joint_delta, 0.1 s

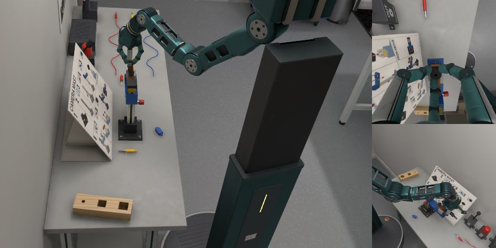R joints -31 35 77 8 -74 168, 541 291 232, -2 -1 -100, -73 -68 2, 20, tips 0 -14 152, 17 10 152, -17 10 151. Torso joints 825. Base. Camera -960 754 1360, 66 -33 -68, -35 -93 12

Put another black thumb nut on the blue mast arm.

R502499500505505499502t500498500i501501500m499501500 B500500500
